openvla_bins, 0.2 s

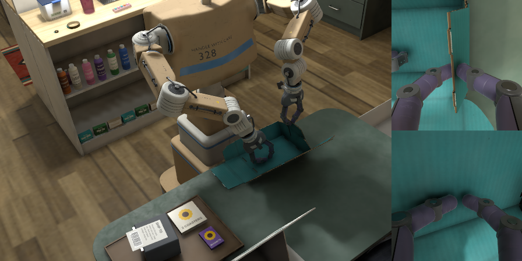R 270 105 1689, 51 57 65, 73 -68 2, 5, tips 0 -8 141, 0 14 147. L 360 -34 1673, 10 76 64, 87 -38 32, 0, tips 0 7 145, 0 -7 146. Base. Camera 1196, -9 -77 -64

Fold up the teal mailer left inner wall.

128 128 128 128 128 128 94 128 128 128 128 128 128 128 129 128 128 128 128 0 128 140 133 128 108 140 128 128 128
